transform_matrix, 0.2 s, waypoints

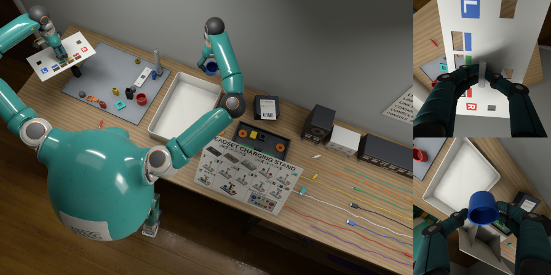R 531 -317 357, -1 -2 -100, 58 -81 1, 45, tips 0 -31 145, 12 32 146, -12 32 146. L 485 367 284, 0 0 -100, 64 77 0, 5, tips 0 12 145, 12 -11 147, -12 -11 146. Base. Camera -320 -414 1492, 42 4 -91, 21 -98 6
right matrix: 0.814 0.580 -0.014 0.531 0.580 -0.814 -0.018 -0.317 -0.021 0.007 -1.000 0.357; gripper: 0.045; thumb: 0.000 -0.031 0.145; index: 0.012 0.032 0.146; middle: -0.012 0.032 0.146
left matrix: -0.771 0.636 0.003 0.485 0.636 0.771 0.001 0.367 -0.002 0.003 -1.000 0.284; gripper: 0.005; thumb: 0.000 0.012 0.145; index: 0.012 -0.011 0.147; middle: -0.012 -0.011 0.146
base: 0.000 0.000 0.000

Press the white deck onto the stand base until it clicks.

right matrix: 0.816 0.578 -0.014 0.531 0.578 -0.816 -0.018 -0.317 -0.022 0.007 -1.000 0.358; gripper: 0.031; thumb: 0.000 -0.002 0.134; index: 0.012 0.007 0.139; middle: -0.012 0.008 0.139
left matrix: -0.772 0.635 0.004 0.485 0.635 0.772 0.001 0.366 -0.003 0.003 -1.000 0.286; gripper: 0.000; thumb: 0.000 -0.015 0.129; index: 0.012 0.012 0.135; middle: -0.012 0.011 0.135
base: 0.000 -0.002 -0.006
